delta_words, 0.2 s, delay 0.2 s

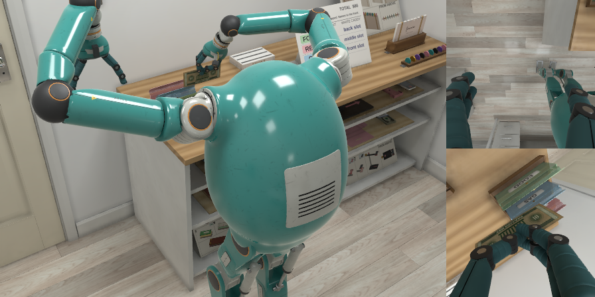R -62 856 1619, -42 86 27, -90 -39 -16, 0, tips 0 0 143, 12 1 145, -12 3 146. L -335 666 1162, -1 100 -1, 86 1 51, 126, tips 0 75 145, 12 -74 147, -12 -74 147. Base. Camera 1059, 1 60 80, 100 -2 0

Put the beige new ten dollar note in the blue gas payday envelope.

R left 78 down 1 near 21 tipaway 2 tipleft 1 open 1t500517489i500485492m500485492 L right 0 B500500500
